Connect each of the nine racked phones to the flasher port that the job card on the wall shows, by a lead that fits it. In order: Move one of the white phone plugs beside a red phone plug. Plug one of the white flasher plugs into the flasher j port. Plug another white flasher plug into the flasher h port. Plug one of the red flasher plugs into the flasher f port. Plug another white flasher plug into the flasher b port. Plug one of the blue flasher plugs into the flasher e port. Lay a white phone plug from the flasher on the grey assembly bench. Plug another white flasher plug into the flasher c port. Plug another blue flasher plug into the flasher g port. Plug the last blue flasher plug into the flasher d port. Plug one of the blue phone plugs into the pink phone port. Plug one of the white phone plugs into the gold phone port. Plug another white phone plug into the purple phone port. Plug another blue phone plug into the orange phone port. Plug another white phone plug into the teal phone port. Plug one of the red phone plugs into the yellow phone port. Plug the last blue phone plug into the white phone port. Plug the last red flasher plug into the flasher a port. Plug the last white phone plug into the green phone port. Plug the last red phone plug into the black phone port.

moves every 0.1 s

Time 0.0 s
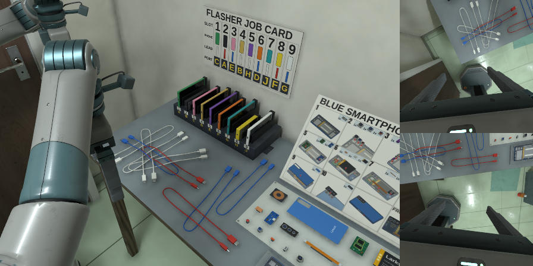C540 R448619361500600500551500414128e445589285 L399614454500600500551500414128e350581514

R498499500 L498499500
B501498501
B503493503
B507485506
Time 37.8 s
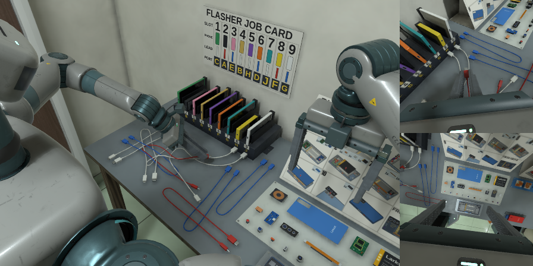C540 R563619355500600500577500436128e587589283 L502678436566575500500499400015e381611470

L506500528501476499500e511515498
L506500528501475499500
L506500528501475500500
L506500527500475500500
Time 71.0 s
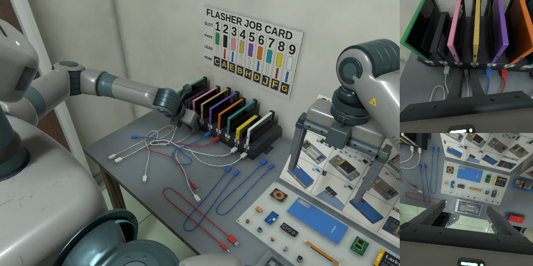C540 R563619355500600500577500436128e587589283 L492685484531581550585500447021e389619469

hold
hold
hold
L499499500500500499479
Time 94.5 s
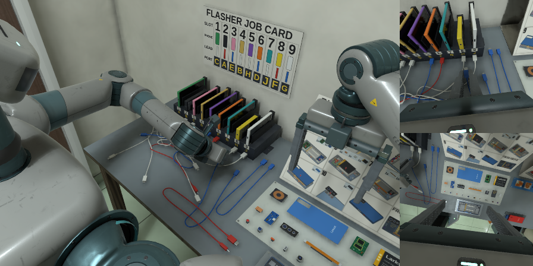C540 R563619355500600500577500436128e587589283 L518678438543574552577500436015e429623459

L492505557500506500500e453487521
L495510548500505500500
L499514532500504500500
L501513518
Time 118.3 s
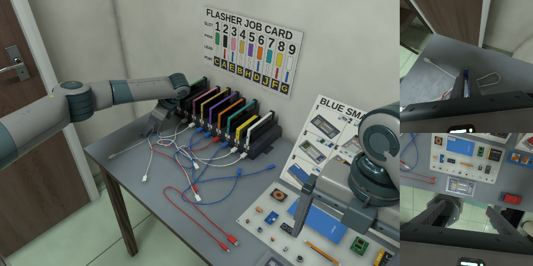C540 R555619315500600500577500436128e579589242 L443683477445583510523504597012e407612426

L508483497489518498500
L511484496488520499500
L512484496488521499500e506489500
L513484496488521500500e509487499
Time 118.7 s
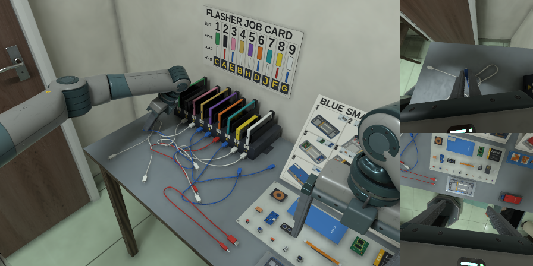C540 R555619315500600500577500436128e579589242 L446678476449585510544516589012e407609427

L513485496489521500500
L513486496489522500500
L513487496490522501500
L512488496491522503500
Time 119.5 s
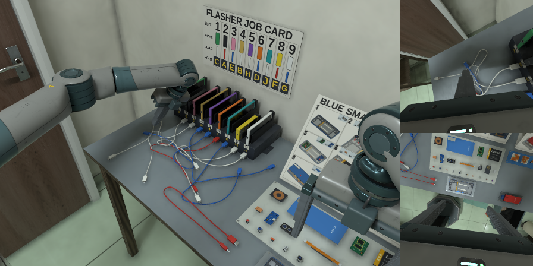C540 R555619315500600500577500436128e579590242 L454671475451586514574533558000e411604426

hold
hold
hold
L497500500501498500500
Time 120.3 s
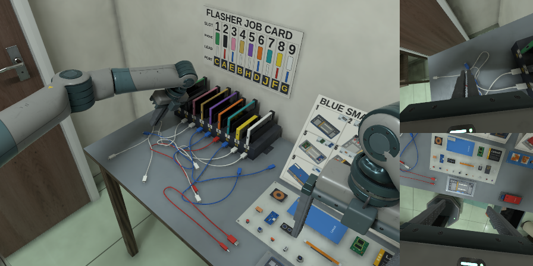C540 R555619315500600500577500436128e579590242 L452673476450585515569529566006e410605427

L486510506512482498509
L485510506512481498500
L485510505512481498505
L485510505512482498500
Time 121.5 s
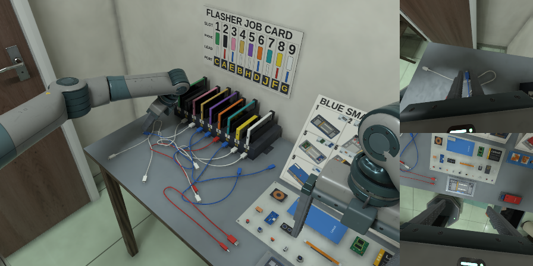C540 R555619315500600500577500436128e579590242 L444680480447583515537506593020e406611427

hold
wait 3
L499503498501500499500
L499508498
L499512498501499499500
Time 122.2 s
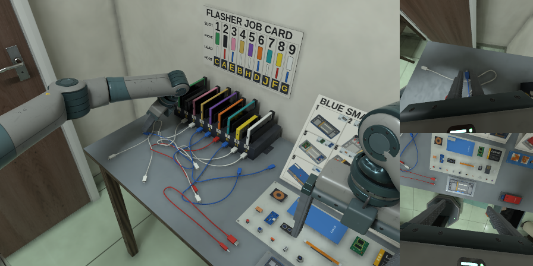C540 R555619315500600500577500436128e579590242 L444681479447583516537505593020e405611427

L499513498501499499500e504505498
L499511498
L499508499
hold
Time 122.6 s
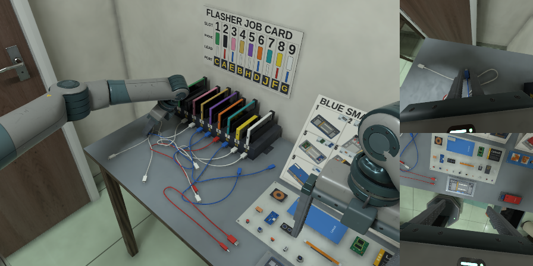C540 R555619315500600500577500436128e579590242 L444685479448584516536505593020e405613427

L499502499
L499500499
L499500499500500500480
hold
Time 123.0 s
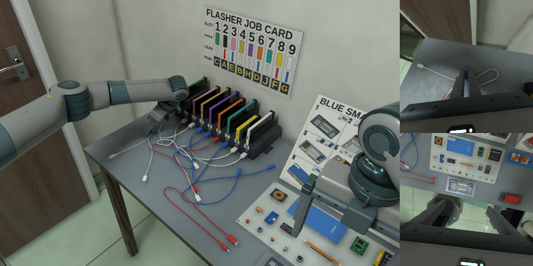C540 R555619315500600500577500436128e579590242 L444686479448584516536505593012e405613427

hold
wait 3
L500492499498504499500
L501485498495509499500
L505480498491514499500
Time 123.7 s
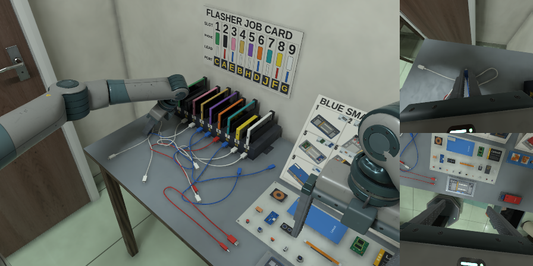C540 R555619315500600500577500436128e579590242 L444684479449584516540506592012e404612427

L508481496489518500500
L512482496488520501500
L513483495488521501500
L513483495488521502500
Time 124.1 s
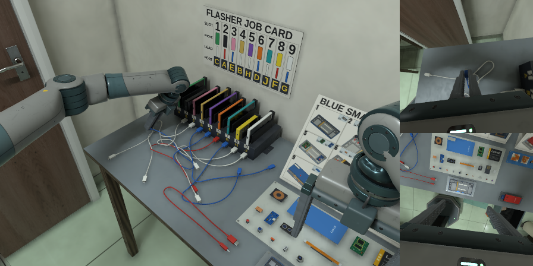C540 R555619315500600500577500436128e579590242 L448678478452586516559518579012e405608428

L513483495489521502500
L513484495490521503500
L513486495491521504500
L513488495492522506500e517491496
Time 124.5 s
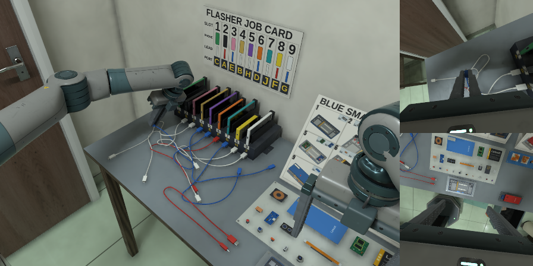C540 R555619315500600500577500436128e579590242 L452673477453587517573528562012e407605427

L514490495493522507500e519491495
L514491495494522508500
L514492494495522509500
L514493494496522509500
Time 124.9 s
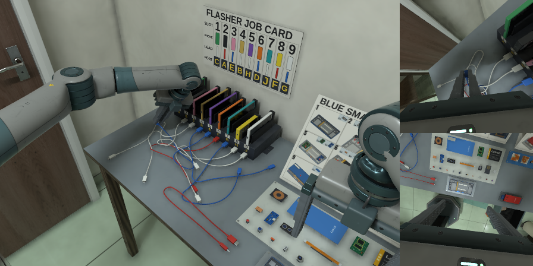C540 R555619315500600500577500436128e579589242 L457670475451584523585540535012e412602426

L513493495496522510500
L513493495497521510500
L513493495498521511500
L513494495499521512500
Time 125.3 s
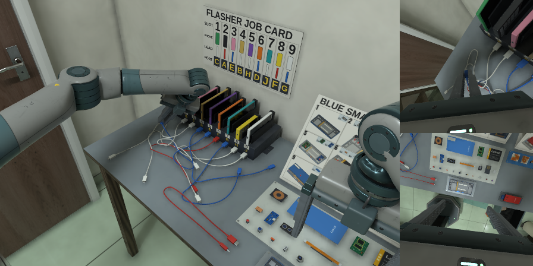C540 R555619315500600500577500436128e579589242 L462668474448579533585551512012e417601425

L513494495500521513500
L513494495501521513500
L512494496503520513500e516496494
Re500502501 L513494495503520513500e515495493
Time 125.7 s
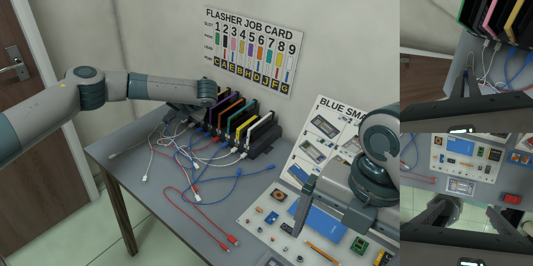C540 R555619315500600500577500436128e579590242 L467666472446570547577564492012e421600423

L512494496504520514500
L512493497504519514500
L512495498504519514500
L512495500505519513500
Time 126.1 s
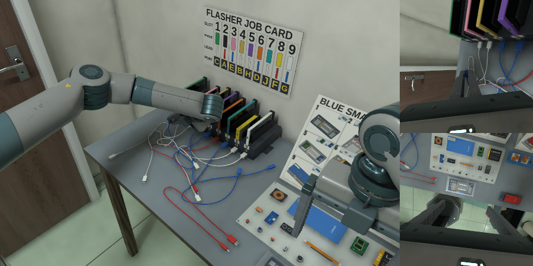C540 R555619315500600500577500436128e579590242 L472664471448559562562576479012e425599421

L512496503507519513500
L511497505508518513500
L511498508510518513500
L510499510511517513500
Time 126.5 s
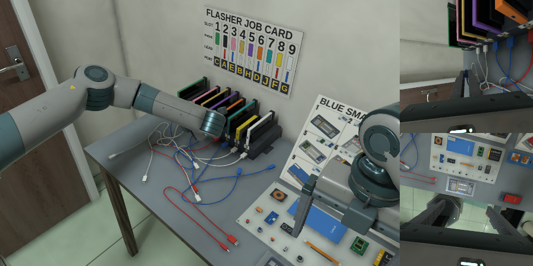C540 R555619315500600500577500436128e579590242 L476663473455545577544586475012e428598420

L511499511511518513500e510502495
L511499512512518513500
L511499512512518513500
L510499512512517513500
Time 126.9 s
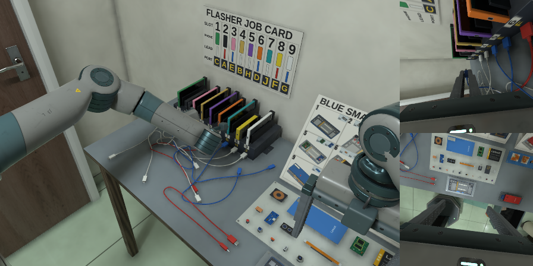C540 R555620315500600500577500436128e579590242 L480663476465530589527594479012e430599419

L511500512512517513500
L512501513512517512500e500513499
L513503513512517511500e493523502
L511503513512514509500e491528502
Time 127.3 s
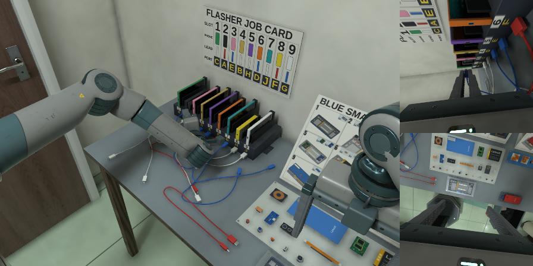C540 R555619315500600500577500436128e579589242 L484664481482511598507599491012e430602418

L509504511510511507500e490529502
L506503507507507504500e494522500
L503502504e495516500
Le497509500
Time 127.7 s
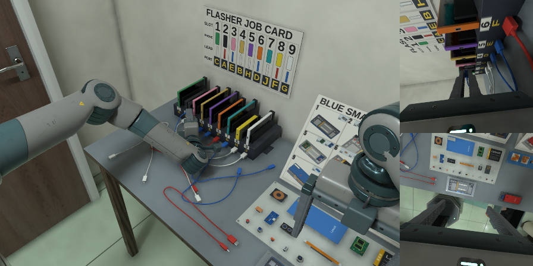C540 R555619315500600500577500436128e579589242 L487665485492501600500600499012e427610419

hold
hold
hold
hold
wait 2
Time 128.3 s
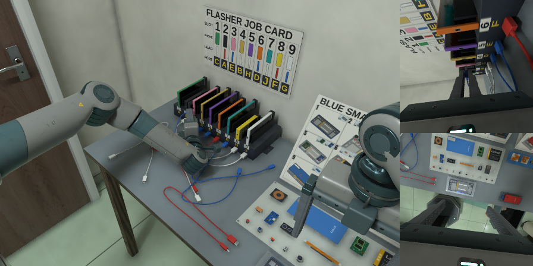C540 R555619315500600500577500436128e579590242 L487665485492500600500600500012e426611419

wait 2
L499499501
L500499502
L502500504499500499500
L504500506
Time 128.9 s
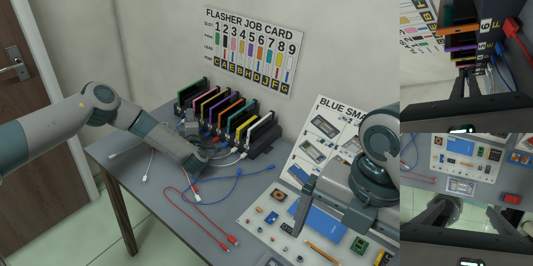C540 R555619315500600500577500436128e579590242 L488665485492501600501600499012e427611419

L505499508
L506499508
L507499507500500499500
L506499507
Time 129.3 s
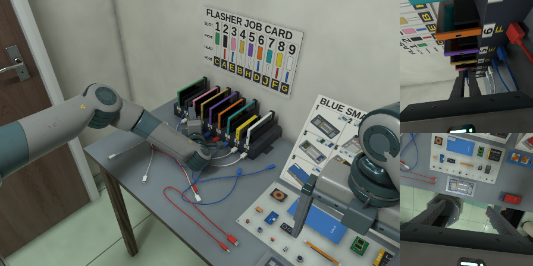C540 R555619314500600500577500436128e579590242 L490666488491501600502600499012e428612418

L506499507
L505499506500501500500
L505499506e499508499
Le496509500
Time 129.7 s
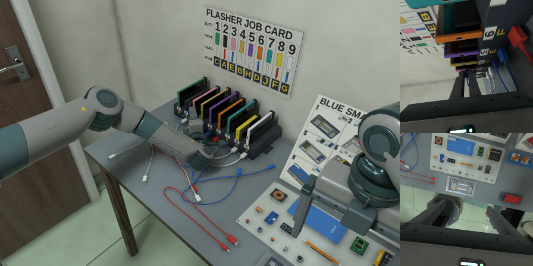C540 R555619314500600500577500436128e579590243 L490666488489501599502600499012e429614417

L502499504
L501499502
L499499501
L498499499
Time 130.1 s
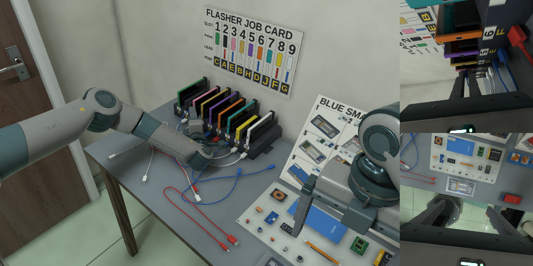C540 R555620315500600500577500436128e579590243 L490666488490501600502600499012e428615418

L498499499
hold
hold
hold
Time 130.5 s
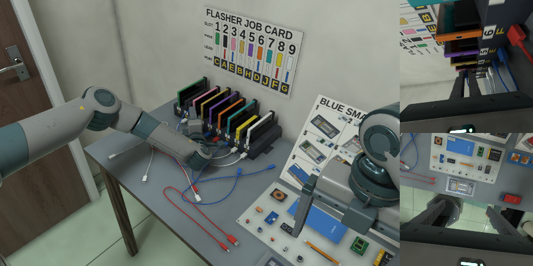C540 R555619315500600500577500436128e579589242 L490666488491501600502600499012e427614419

L499499499500500500514
L499499499500500500509
hold
hold
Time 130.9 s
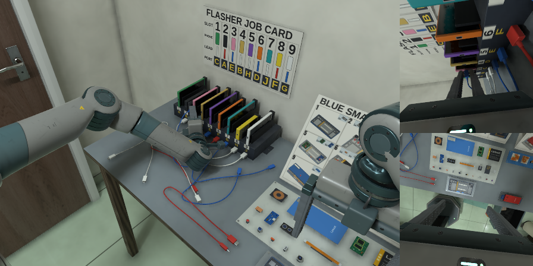C540 R555619315500600500577500436128e579589242 L490666488491501600502600499021e427614419

L498499496500501500500
L499498490500502500500
L499497481499505499500
L498496473497508498500
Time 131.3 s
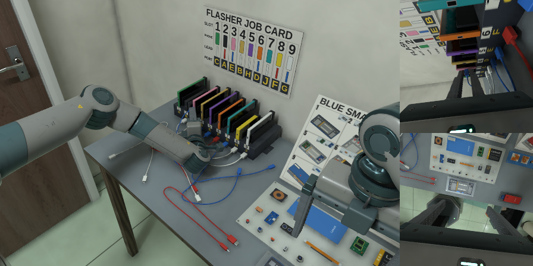C540 R555620315500600500577500436128e579589242 L491665484495502600502600498021e426614419

L495497471495512498500
L492498474492516497500e467480517
L489501478489518497500
L487501481487520496500
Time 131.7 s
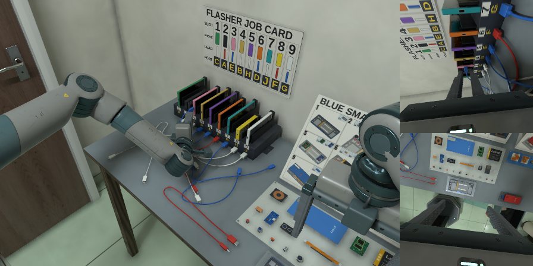C540 R555619315500600500577500436128e579589242 L488665475513512598504599488021e415607425

L486503481486520496500e440489518
L486502482487521496500e434491516
L487502482487521496500
L487501482487521495500
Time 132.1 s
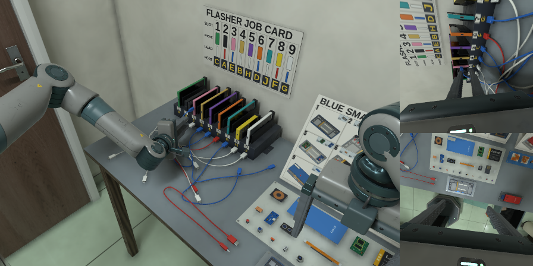C540 R555619315500600500577500436128e579590242 L484666469537525590503596472021e394603430

L487501482487521495500
L487502481486521496500
L487502481486521496500e434497498
L487502481486522496500e433498495
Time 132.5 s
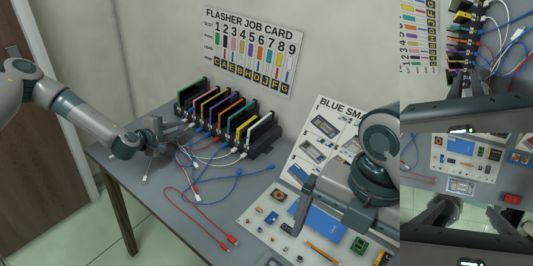C540 R555619315500600500577500436128e579590242 L480667463557536573499590456021e373599431

L486502481487522496500
L487502481487522497500
L487502481487521498500
L487501482487521500500
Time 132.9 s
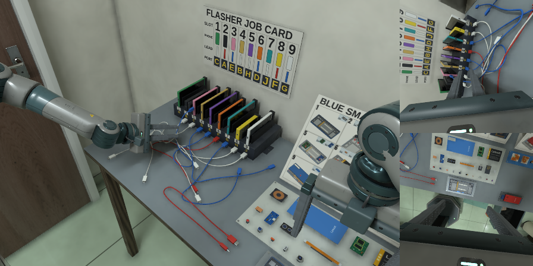C540 R555619315500600500577500436128e579590243 L476668457574543551490583444021e354598428

L487502482487521502500
L487502482487521504500
L487502481488521506500
L487501481488521507500
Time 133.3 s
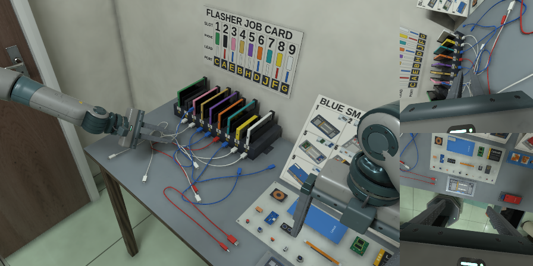C540 R555619315500600500577500436128e579590243 L472669451581553525472573438021e345591426

L488501481488521508500
L488501482488521508500
L488501482489521509500e521469502
L487501482489521509500e519482503
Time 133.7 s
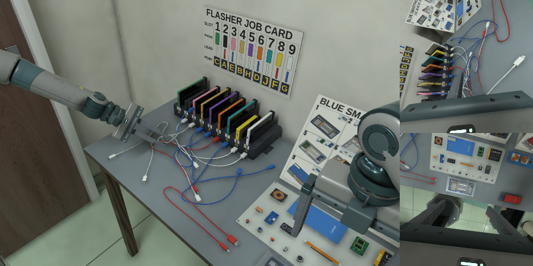C540 R555619315500600500577500436128e579590243 L469669445579561498451562438021e349578425

L485503481489521510500e517494504
L485504481489521510500e516503505
L486503481489520509500e516511506
L487502481489520509500e517517507
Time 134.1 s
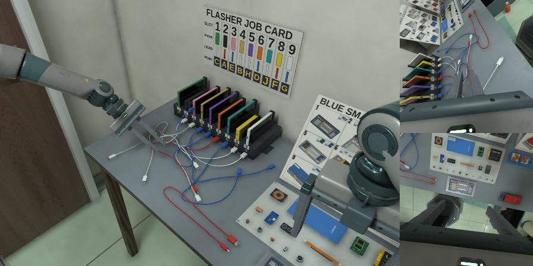C540 R555619315500600500577500436128e579590242 L464671439569567472431548445021e353577427

L487503481489521509500e519520507
L487503481490521510500e523523508
L487504481491521510500e527523508
L487505481492520511500e528522507
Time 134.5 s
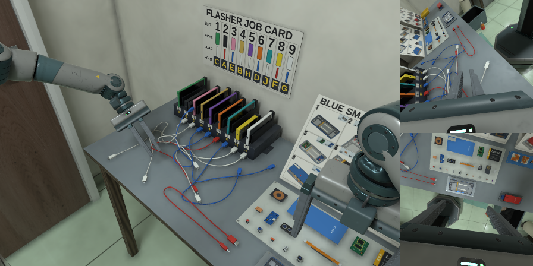C540 R555619315500600500577500436128e579590242 L460672433551569449415533460021e359584429

L487507481494520511500e531522507
L487509481495520512500e536517506
L487510480496521513500e542512505
L487511480497521513500e543512504
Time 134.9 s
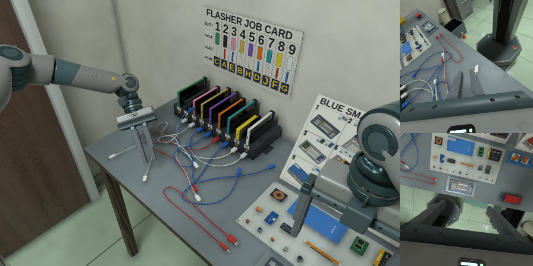C540 R555619315500600500577500436128e579589242 L455675426527571435404518480021e369589431

L488510481497521513500e543512502
L487511482497520513500e543513501
L489509485498517511500
L492506488499513509500
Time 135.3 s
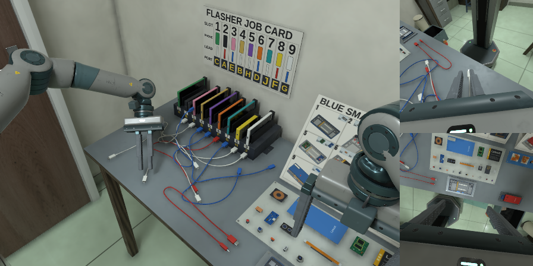C540 R555619315500600500577500436128e579589242 L452679421502571429400504501021e382593431

L495503493499509506500
L497502496
L498501497500502501500
L498500498
